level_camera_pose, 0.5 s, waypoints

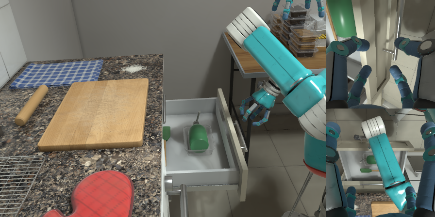R 389 259 960, 0 100 0, -71 0 -70, 126, tips 0 -73 123, 72 0 123, 0 72 123, -72 0 123. L 279 656 985, -53 85 1, 61 37 71, 51, tips 0 34 123, 29 0 123, 0 -30 123, -29 0 122. Camera 795, -3 52 86, 100 7 0
R597565490500600500429500430126t500500500i500500500m500500500r500500500 L570664496447585501561537571051t500500500i500500500m500500500r500500500

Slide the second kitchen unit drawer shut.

L570683496445584501560538570049t500498500i502500500m500498500r498500500
